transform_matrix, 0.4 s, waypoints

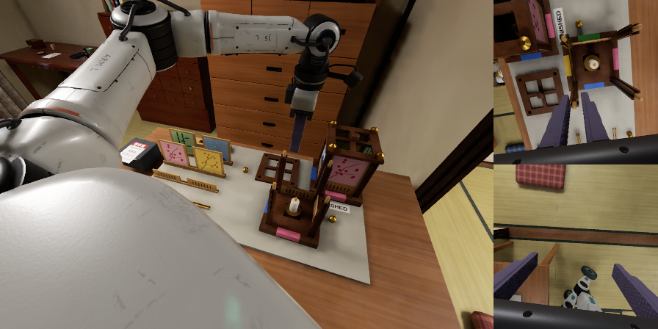R 400 -571 501, 0 0 -100, -91 -41 0, 128. L 525 284 268, 0 0 -100, -88 -47 0, 20. Base. Head 46 45. Camera 126 59 623, 49 52 -70, 73 -69 0
right matrix: 0.408 -0.913 0.001 0.400 -0.913 -0.408 -0.001 -0.571 0.001 0.000 -1.000 0.501; gripper: 0.128
left matrix: 0.469 -0.883 0.003 0.525 -0.883 -0.469 0.003 0.284 -0.001 -0.004 -1.000 0.268; gripper: 0.020
base: 0.000 0.000 0.000
head: 0.811 0.780

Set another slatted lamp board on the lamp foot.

right matrix: 0.410 -0.912 0.001 0.400 -0.912 -0.410 -0.004 -0.570 0.005 0.001 -1.000 0.501
left matrix: 0.471 -0.882 -0.002 0.436 -0.882 -0.471 0.001 0.403 -0.002 0.001 -1.000 0.194
head: 0.808 0.780
